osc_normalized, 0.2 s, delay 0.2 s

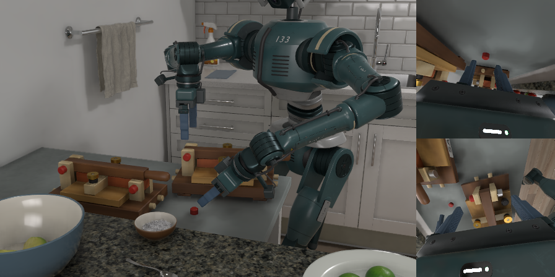R 483 89 168, 1 0 -100, -67 -74 -1, 110. L 550 284 53, 35 -61 -71, 87 50 0, 41. Base. Camera 1114 1145 543, -52 -79 -31, -83 55 -1

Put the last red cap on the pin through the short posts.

[0.000, 0.000, 0.000, 0.000, 0.000, 0.000, -0.99, 0.027, -0.050, -0.056, -0.014, -0.005, 0.000, 0.25, 0.000, 0.000, 0.000]
